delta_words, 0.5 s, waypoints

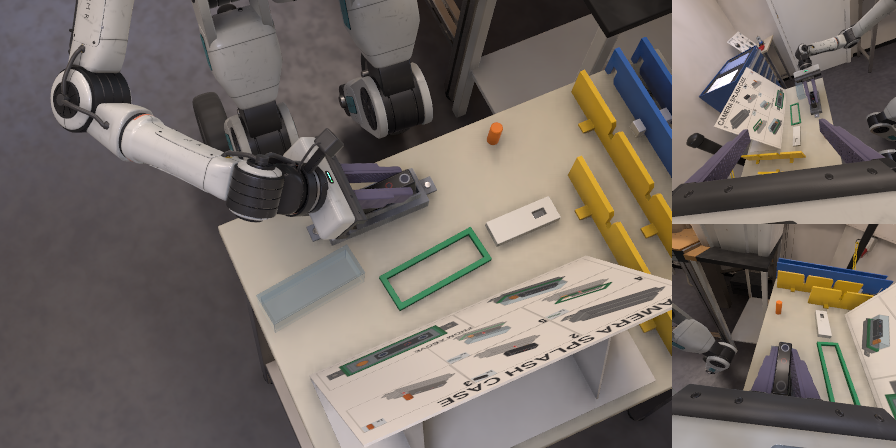R 99 1304 582, 70 64 32, 41 0 -91, 23. L 388 1042 699, -57 54 -62, -54 32 78, 128. Base. Camera 1359, 1 93 37, 100 -1 0

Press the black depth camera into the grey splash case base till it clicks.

R up 18 close 23 B500500500
